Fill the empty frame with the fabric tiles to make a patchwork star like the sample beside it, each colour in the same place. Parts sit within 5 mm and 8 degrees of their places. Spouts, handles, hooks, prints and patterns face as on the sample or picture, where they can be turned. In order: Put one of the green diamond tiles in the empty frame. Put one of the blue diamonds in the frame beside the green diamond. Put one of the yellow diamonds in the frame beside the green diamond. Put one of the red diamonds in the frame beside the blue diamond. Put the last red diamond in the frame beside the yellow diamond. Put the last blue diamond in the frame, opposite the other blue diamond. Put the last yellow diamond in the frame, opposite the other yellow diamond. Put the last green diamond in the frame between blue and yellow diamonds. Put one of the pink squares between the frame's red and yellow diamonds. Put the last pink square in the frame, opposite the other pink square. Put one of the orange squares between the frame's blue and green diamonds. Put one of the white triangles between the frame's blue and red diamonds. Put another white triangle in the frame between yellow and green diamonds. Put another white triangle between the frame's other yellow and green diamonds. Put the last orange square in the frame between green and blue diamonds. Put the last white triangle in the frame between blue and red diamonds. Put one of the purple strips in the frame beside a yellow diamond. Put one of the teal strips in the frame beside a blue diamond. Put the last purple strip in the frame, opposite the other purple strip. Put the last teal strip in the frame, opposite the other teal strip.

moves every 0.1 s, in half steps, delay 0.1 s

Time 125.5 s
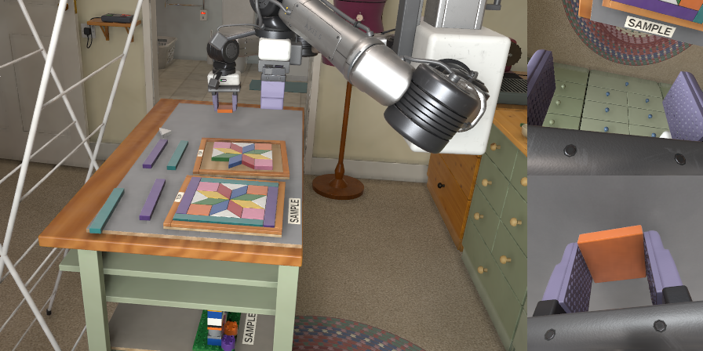C524 R476625642506600500400506504046e533580698 L507569487500600500501500600094e563555436

R500498387500498494500
R500500387500498494500
R502500388499498496500
R502502386499498496500
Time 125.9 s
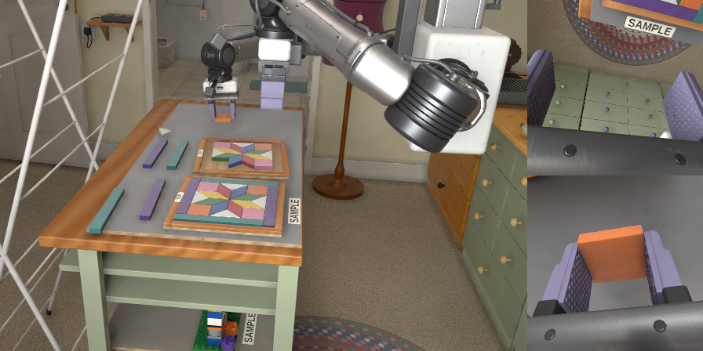C524 R476625618510599500401510503046e523580683 L507570487500600500501500600094e563555436

R500504385499498496500
R500504385499496496500e462504410
R500506387499496496500e467502407
R502506388499498496500e470502402
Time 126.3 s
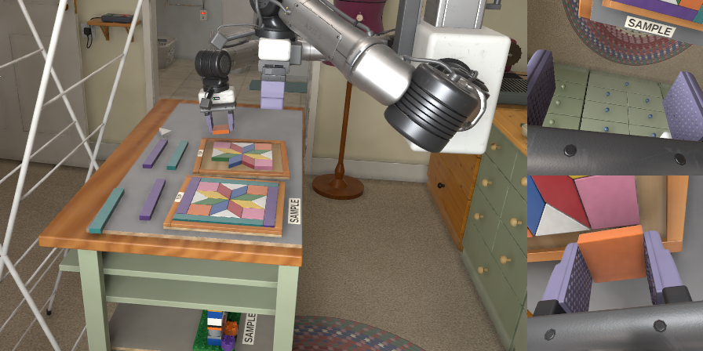C524 R477626595514599500401514500046e514581664 L507569487500600500501500600094e563555436

R502510388499498496500e475502399
R502512394499498496500
R501514404
R500514423499498498500
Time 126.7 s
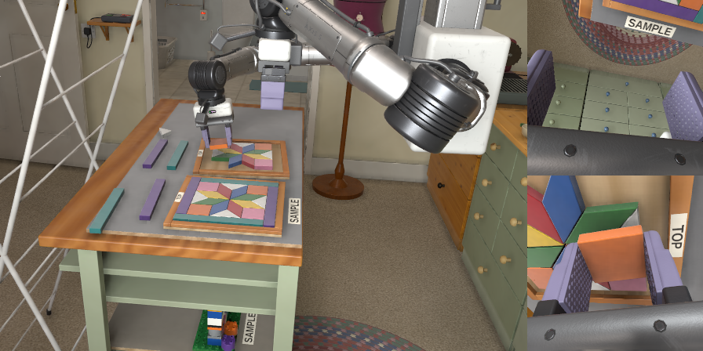C524 R477628573517599500401517499046e511582643 L507569486500600500501500600094e563555436

R499516446501498498500
R501512469501500498500
hold
hold
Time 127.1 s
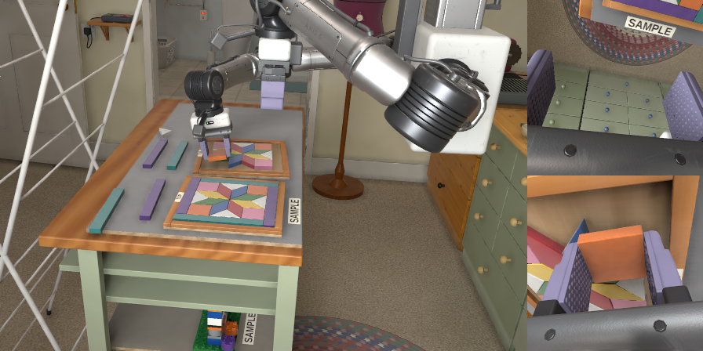C524 R477631565519598500402519499046e511584635 L507569486500600500501500600094e563555436

hold
hold
R500508500
R500518500
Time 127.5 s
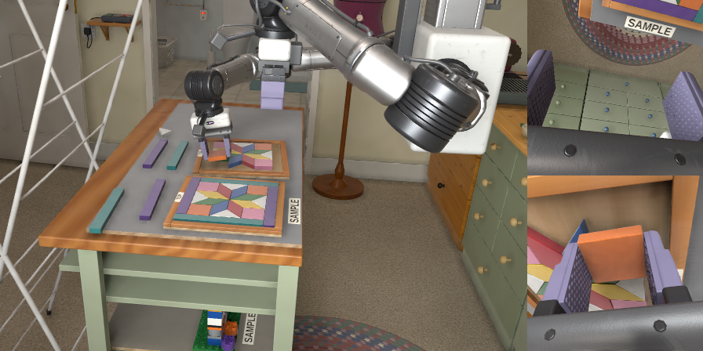C524 R477631565518598500402518499046e511584635 L507570486500600500501500600094e563555436

R499520502
R501516502
R501510502
R501506502
